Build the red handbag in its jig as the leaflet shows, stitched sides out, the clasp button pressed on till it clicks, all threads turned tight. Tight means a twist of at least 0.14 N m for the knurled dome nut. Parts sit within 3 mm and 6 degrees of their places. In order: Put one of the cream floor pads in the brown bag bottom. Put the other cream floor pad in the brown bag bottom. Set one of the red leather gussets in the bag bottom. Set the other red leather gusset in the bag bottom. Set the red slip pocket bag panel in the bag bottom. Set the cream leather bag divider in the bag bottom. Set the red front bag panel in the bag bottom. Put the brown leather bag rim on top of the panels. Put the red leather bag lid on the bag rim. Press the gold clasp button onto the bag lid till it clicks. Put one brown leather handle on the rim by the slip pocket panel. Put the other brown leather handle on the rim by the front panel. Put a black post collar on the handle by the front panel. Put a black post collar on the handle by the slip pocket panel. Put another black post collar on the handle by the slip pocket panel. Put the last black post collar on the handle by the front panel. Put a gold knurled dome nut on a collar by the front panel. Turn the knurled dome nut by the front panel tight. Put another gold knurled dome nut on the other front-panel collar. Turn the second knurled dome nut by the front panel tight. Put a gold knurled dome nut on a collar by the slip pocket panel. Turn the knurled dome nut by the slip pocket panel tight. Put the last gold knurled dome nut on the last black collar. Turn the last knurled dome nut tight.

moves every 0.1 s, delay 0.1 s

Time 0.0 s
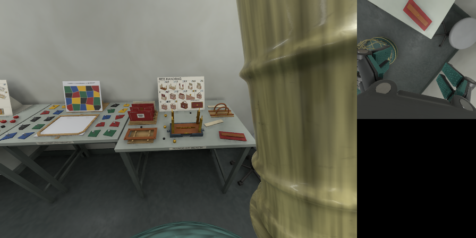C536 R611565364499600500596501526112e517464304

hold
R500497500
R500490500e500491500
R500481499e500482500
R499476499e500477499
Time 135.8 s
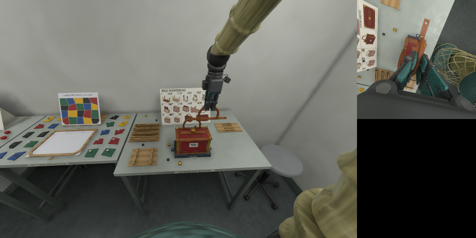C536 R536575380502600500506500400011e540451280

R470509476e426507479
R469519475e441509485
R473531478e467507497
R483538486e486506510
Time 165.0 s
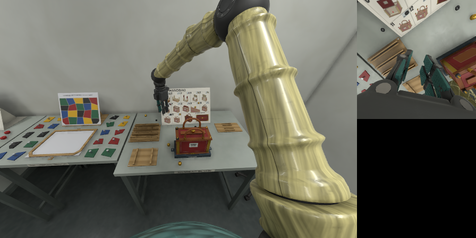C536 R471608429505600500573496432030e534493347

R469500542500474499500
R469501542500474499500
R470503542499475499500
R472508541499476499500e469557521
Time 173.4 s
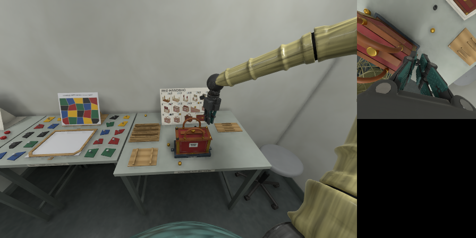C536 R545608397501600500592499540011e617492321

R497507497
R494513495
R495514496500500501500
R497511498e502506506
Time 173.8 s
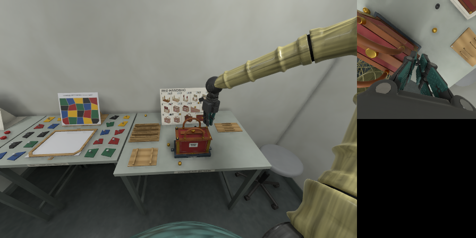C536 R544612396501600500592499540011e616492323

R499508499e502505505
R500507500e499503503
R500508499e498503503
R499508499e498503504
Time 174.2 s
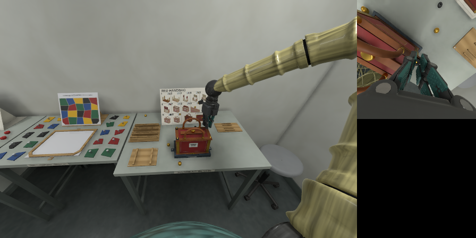C536 R543616396500600500592500540011e616493324

R499505500e499501503
Re500501502
hold
hold
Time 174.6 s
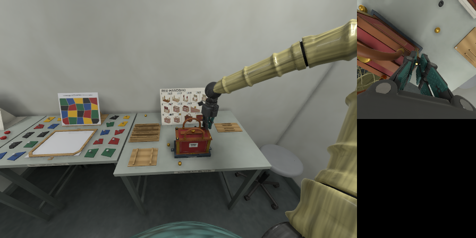C536 R543618396500600500592500540011e615494326

R500500500500500500511
hold
hold
hold
R499498499
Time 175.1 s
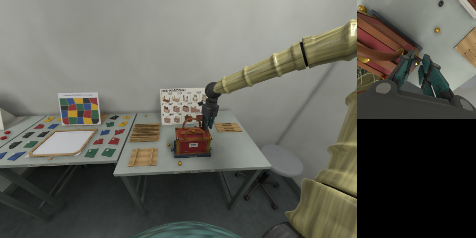C536 R543618396500600500592500540022e615494326

R499492499
R499486500
R499482502500501500500
R499482505500502500500
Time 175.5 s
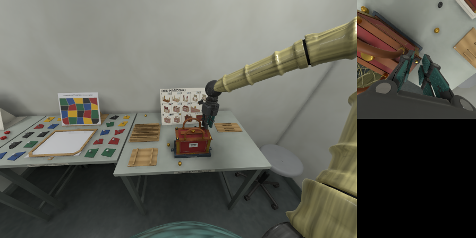C536 R543614396500600500592500540022e616493323

R497486516500505500500e494499503
R494492528500507499500e486502513
R492503538500507499500e479507524
R490512541500506500500
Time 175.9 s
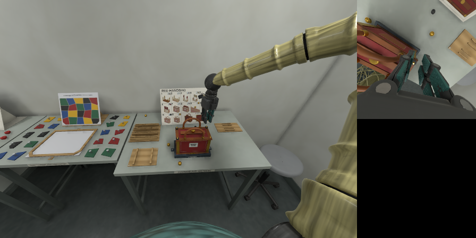C536 R541608405501600500594499533022e610493328

R493515535500505500500
R495513527501504500500
R496510520501503500500
R496510517501502500500
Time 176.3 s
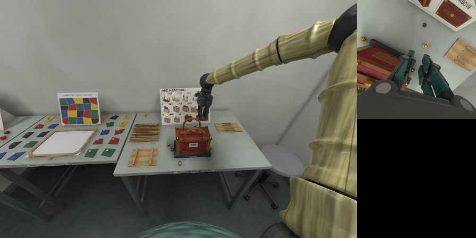C536 R539614418501600499596499526022e604497336

R495516523501503500500e489514518
R494524530500505500500e485520524
R493532533500506500500e480524528
R493537533501506500500
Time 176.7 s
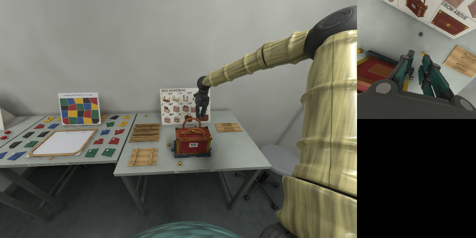C536 R537621428501600499598499521022e598503345

R494541527501506500500
R495544521501506500500
R497542513501506500500e488525519
R499536507501505500500
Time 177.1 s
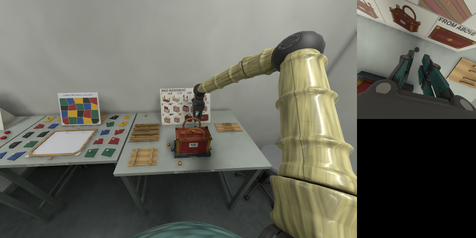C536 R534638440501600499599499512022e588514357

R500524502501503501500
R499513500
R499505499501501500500
hold
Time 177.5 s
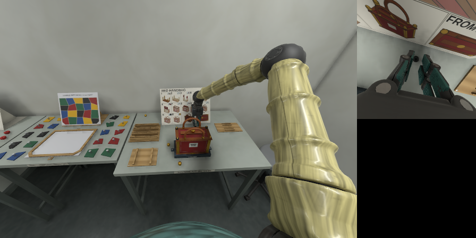C536 R534650442500600499600500507022e585521361

hold
hold
hold
R500507499500500500508
R499513498
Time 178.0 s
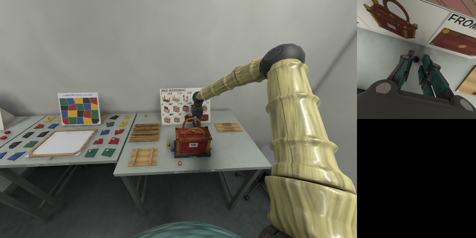C536 R534651442500600500600500507022e585521361

R499513499
R499508500
hold
hold
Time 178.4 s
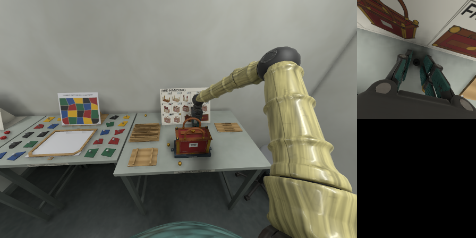C536 R533655442500600500600500507030e584523362

hold
hold
R500500499500500500470
hold
hold
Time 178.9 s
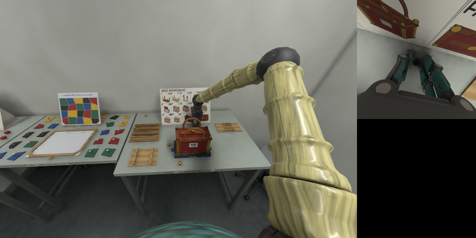C536 R534656442500600500600500507022e584523362

hold
hold
hold
R499496500500499500500
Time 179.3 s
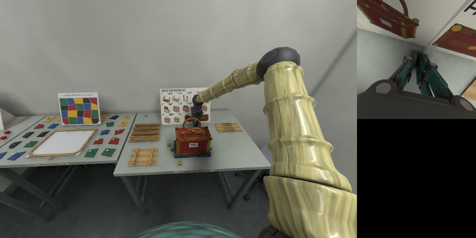C536 R534656442500600500600500507012e584523362

R499490500
R500481498500499500500
R501470496500498500500e509485490
R501460492500496500500e513479485
